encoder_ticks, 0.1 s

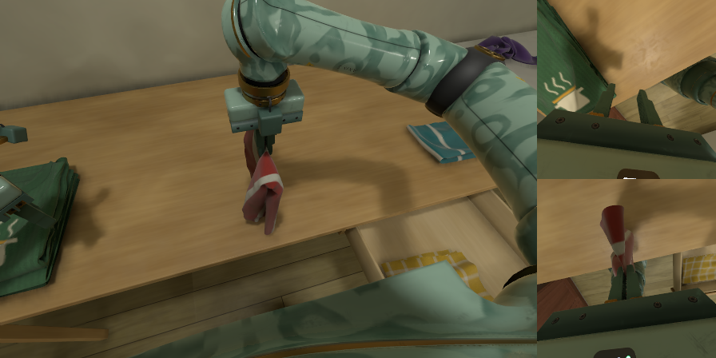R joints 82 27 -71 112 134 -135 133, 407 -87 1065, 1 1 -100, -1 -100 -1, 4. L joints 80 69 -81 112 116 -106 31, 419 351 992, 0 0 -100, -71 -71 0, 39. Torso joints 370. Base. Head -15 56. Camera 124 -18 1395, 54 -14 -83, -26 -97 0
2986,2355,1244,3325,3570,514,3561,4,2960,2838,1127,3327,3370,846,2401,39,370,0,0,2048,1877,2686

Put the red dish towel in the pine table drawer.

2987,2449,1254,3416,3608,516,3565,5,2963,2839,1127,3329,3374,842,2404,39,369,0,0,2048,1878,2685
